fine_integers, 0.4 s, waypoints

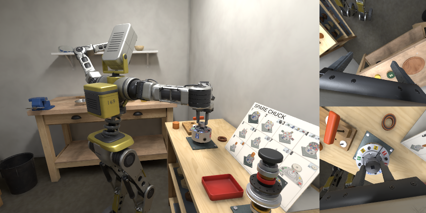R 311 -418 138, 0 0 -100, 0 -100 0, 41. L 332 315 410, 0 0 -100, 0 100 0, 110. Base. Camera -552 -799 509, 74 60 -28, 62 -78 -3
31117,-41771,13790,-31387,-15,65,4108,33165,31540,41038,22,-31412,7,11000,0,0,0

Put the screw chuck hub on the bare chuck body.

31108,-41658,13308,-31399,25,100,3110,33127,31573,41039,21,-31416,9,11000,-4,2,3
